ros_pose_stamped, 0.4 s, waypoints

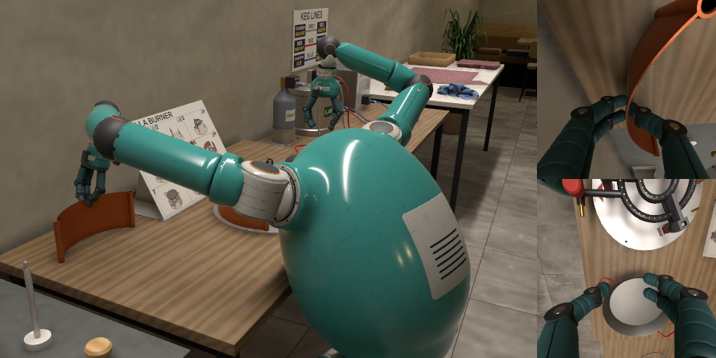R 379 -359 237, 3 2 -100, 95 31 4, 45, tips 0 -32 146, 12 31 146, -12 31 147. L 634 318 102, -2 33 -94, -100 -7 -1, 0, tips 0 8 145, 12 -6 146, -12 -6 145. Base. Camera -597 963 650, 63 -70 -34, -74 -68 1
right_pose: {position: {x: 0.3790, y: -0.3592, z: 0.2367}, orientation: {x: 0.589, y: 0.808, z: 0.017, w: 0.006}}
right_gripper: {position: 0.0455}
right_thumb: {thumb_x: 0.0000, thumb_y: -0.0317, thumb_z: 0.1457}
right_index: {index_x: 0.0115, index_y: 0.0307, index_z: 0.1463}
right_middle: {middle_x: -0.0115, middle_y: 0.0310, middle_z: 0.1468}
left_pose: {position: {x: 0.6342, y: 0.3176, z: 0.1016}, orientation: {x: -0.722, y: 0.671, z: 0.121, w: 0.118}}
left_gripper: {position: 0.0000}
left_thumb: {thumb_x: 0.0000, thumb_y: 0.0079, thumb_z: 0.1445}
left_index: {index_x: 0.0115, index_y: -0.0060, index_z: 0.1464}
left_middle: {middle_x: -0.0115, middle_y: -0.0062, middle_z: 0.1454}
base: {forward: 0.0000, left: 0.0000, turn_left: 0.000}

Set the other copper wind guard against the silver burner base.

right_pose: {position: {x: 0.3791, y: -0.3587, z: 0.2368}, orientation: {x: 0.589, y: 0.808, z: 0.017, w: 0.006}}
right_gripper: {position: 0.0456}
right_thumb: {thumb_x: 0.0000, thumb_y: -0.0317, thumb_z: 0.1458}
right_index: {index_x: 0.0115, index_y: 0.0308, index_z: 0.1462}
right_middle: {middle_x: -0.0115, middle_y: 0.0316, middle_z: 0.1467}
left_pose: {position: {x: 0.6332, y: 0.3171, z: 0.1229}, orientation: {x: -0.725, y: 0.668, z: 0.121, w: 0.117}}
left_thumb: {thumb_x: 0.0000, thumb_y: -0.0203, thumb_z: 0.1264}
left_index: {index_x: 0.0115, index_y: 0.0180, index_z: 0.1326}
left_middle: {middle_x: -0.0115, middle_y: 0.0155, middle_z: 0.1332}
base: {forward: 0.0003, left: 0.0004, turn_left: -0.001}
